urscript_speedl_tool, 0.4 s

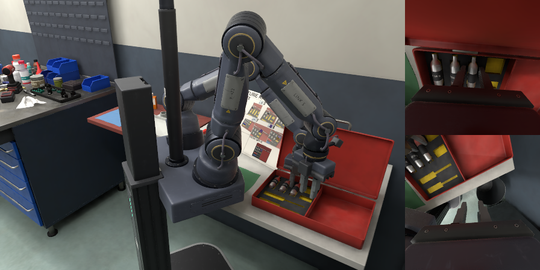R 307 558 729, 0 100 0, 55 0 -84, 26. L 357 707 959, 0 100 0, 81 0 -58, 30. Base. Camera 741, -1 45 89, 100 2 0

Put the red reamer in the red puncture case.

speedl(in_tool([0.000, 0.000, 0.000, 0.00, 0.00, 0.00]), a=5) # right
rq_move(194) # right
speedl(in_tool([0.000, -0.014, -0.066, 0.00, 0.00, 0.00]), a=5) # left
rq_move(194) # left
set_base([0.000, 0.000, 0.000])
